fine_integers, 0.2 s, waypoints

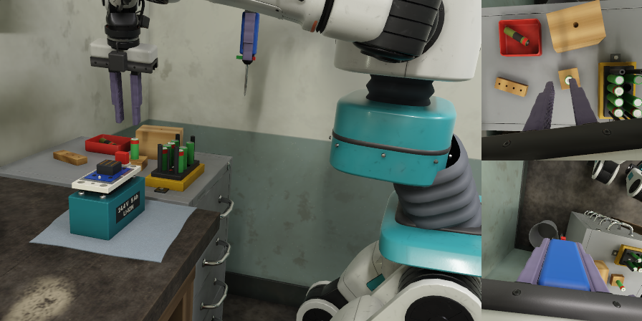R 448 -272 258, 0 0 -100, -25 97 0, 42. L 595 54 119, 11 -22 -97, -96 -29 -4, 27. Base. Camera -1 836 329, 36 -89 -29, -92 -40 7
44813,-27213,25779,-3912,31155,42,4186,59548,5412,11865,24160,-17974,3316,2696,0,0,0

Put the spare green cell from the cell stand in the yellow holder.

44820,-27220,25936,-3950,31186,83,3204,58129,6624,12205,23097,-19467,2061,2696,-1,-1,-1
